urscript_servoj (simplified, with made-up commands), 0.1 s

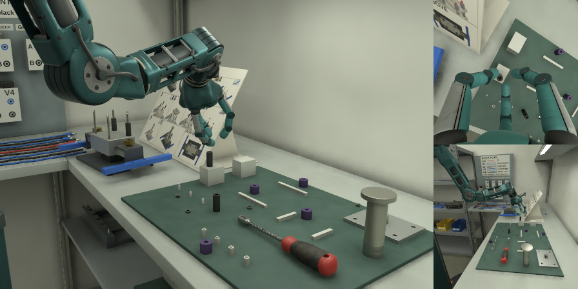R joints 29 16 87 41 -73 93, 552 -183 127, 36 -19 -91, -66 -75 -10, 26, tips 0 -23 152, 18 10 152, -18 10 152. Torso joints 845. Base. Camera -393 -400 361, 94 21 -26, 22 -98 0
servoj([0.5100, 0.2840, 1.5269, 0.7175, -1.2822, 1.6310])
rq_move(210)
set_thumb([0.000, -0.023, 0.152])
set_index([0.018, 0.010, 0.152])
set_middle([-0.018, 0.010, 0.152])
set_torso([0.845])
set_base([0.000, 0.000, 0.0000])

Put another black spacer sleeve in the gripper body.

servoj([0.5006, 0.3529, 1.4468, 0.6801, -1.3131, 1.7864])
rq_move(206)
set_thumb([0.000, -0.022, 0.152])
set_index([0.020, 0.011, 0.153])
set_middle([-0.019, 0.011, 0.153])
set_base([0.000, 0.000, -0.0005])
